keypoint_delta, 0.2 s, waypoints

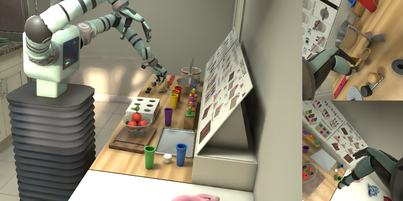R -51 234 1238, 0 100 0, 98 0 -19, 81, tips 13 -10 103, 18 89 104, 3 90 105. L 88 648 2016, 6 97 24, -97 0 25, 0, tips 13 -30 104, 13 -47 106, 5 -37 55. Base. Camera 697, 1 36 93, 100 -3 0

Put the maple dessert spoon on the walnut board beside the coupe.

R500500500 L500456500500499501500500501t501493498i501508497m500500500 B500500500
